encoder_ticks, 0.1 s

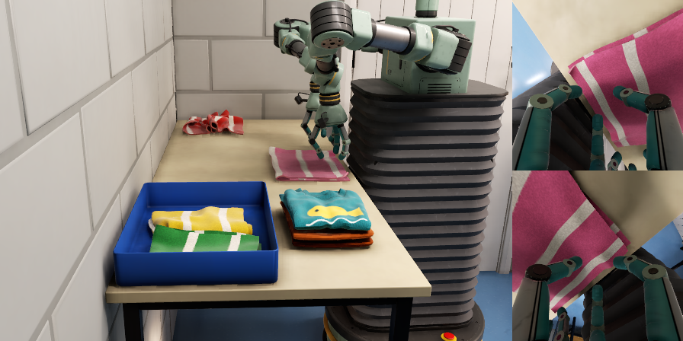R joints 93 22 -107 131 -118 88 71, 306 -65 77, -10 0 -99, -97 -20 10, 53, tips 0 -34 147, 30 18 147, -30 17 147. L joints 105 23 -124 134 -112 68 89, 308 101 69, -11 0 -99, 99 4 -11, 53, tips 0 35 146, 30 -17 147, -30 -17 147. Torso joints 330. Base. Camera 660 1574 506, -8 -95 -31, -100 8 1
3112,2301,827,3544,700,3048,2855,53,0,-34,147,30,18,147,-30,17,147,3246,2307,633,3569,779,2825,3061,53,0,35,146,30,-17,147,-30,-17,147,330,0,0,2048

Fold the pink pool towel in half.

3140,2295,822,3540,719,3035,2749,53,0,-34,147,30,18,147,-29,18,146,3267,2323,641,3551,806,2835,3065,52,0,35,146,30,-17,147,-30,-17,147,329,0,0,2048
